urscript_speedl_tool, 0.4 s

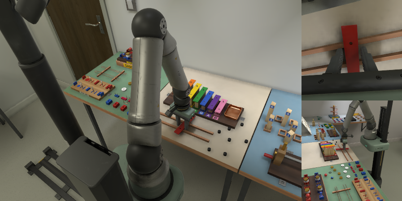R 65 784 703, 0 100 0, -75 0 67, 35. Base. Camera 810, -8 65 76, 99 12 0

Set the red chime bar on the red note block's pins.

speedl(in_tool([0.001, 0.000, 0.003, 0.00, 0.00, 0.00]), a=5)
rq_move(210)
set_base([0.000, 0.000, 0.000])
